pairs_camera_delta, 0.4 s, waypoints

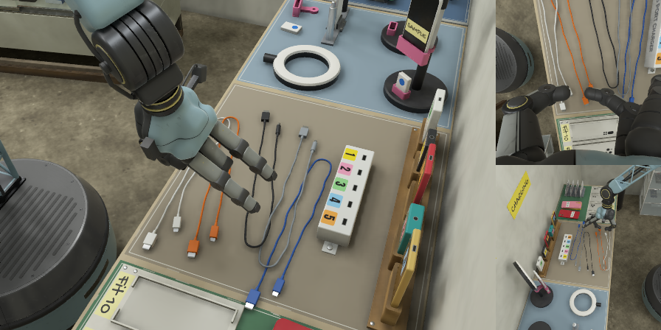R -88 7 825, 15 54 83, 88 30 -36, 22, tips 0 -25 158, 30 124 157, 0 20 160, -30 124 157. Camera 721, -1 -68 -73

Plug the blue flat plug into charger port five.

position x=+74 y=+135 z=-56 rotation rx=-23.7 ry=-6.0 rz=+5.1 grip=-1 thumb thumb_x=+0 thumb_y=+2 thumb_z=+0 index index_x=+0 index_y=+1 index_z=-1 middle middle_x=+0 middle_y=+2 middle_z=+0 ring ring_x=+0 ring_y=+1 ring_z=-1
